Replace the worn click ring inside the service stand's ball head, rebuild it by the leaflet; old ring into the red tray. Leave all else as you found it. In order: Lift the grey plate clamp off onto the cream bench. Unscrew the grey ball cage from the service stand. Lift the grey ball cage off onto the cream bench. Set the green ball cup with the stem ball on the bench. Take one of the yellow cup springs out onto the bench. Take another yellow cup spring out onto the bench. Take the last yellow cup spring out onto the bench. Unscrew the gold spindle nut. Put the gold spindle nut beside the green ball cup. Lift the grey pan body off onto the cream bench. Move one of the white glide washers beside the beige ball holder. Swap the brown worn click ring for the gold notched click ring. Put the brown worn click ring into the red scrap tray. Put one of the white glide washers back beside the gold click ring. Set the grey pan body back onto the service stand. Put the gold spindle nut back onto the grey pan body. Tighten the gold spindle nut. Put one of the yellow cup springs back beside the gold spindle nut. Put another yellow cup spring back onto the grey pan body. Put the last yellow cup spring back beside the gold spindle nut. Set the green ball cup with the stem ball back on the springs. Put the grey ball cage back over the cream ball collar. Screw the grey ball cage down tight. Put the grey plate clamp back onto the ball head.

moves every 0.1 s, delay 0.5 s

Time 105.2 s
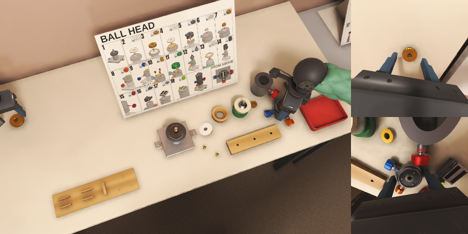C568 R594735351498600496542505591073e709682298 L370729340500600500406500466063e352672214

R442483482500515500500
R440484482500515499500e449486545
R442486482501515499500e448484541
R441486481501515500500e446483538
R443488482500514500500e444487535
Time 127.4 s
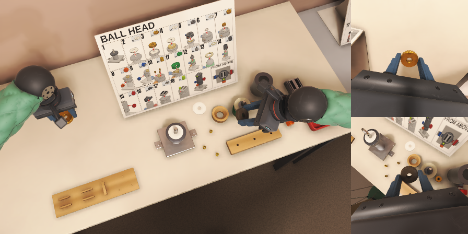C568 R557712336451584522541501591044e706682302 L422714334499600500406499466045e356664225

R544505506493514492500 L552491493e519487533
R544505505492515492500 L553491493e522489536
R542506505492515493500 L552493493e522491535
R543506505492515493500 L552494493e525489536
R543507504491514493500 L552493492e528488536
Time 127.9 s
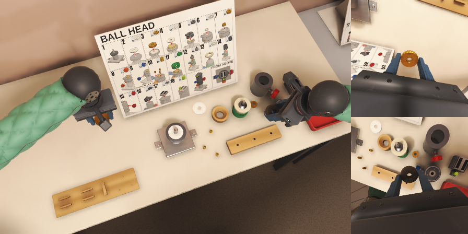C568 R581715340472593523564500576044e715681290 L451710331499600500406500466045e362659239

R543507504491514494500 L552494492
R540508504491514495500 L549496493
R536509503492513496500 L545499494
R524510502495508497500 L531503495
R513510500497505498500 L518506496e515501516
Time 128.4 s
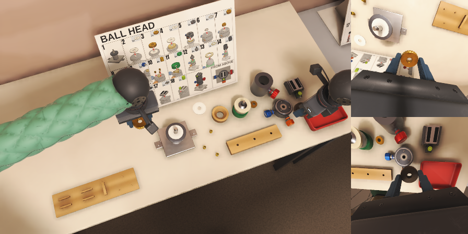C568 R606719344490599513583501556044e721681279 L480707328499600500406499466045e373651257

R504505499 L506504498e507501508
R501500499
hold
hold
hold
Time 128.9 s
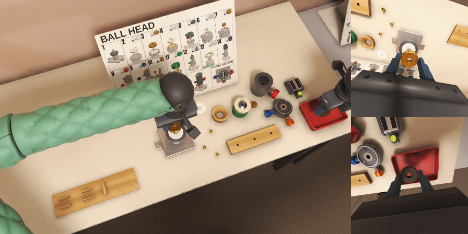C568 R624725346499600501593501537044e725683270 L503707325499600500406499466045e388647273

L499499499
hold
hold
hold
hold
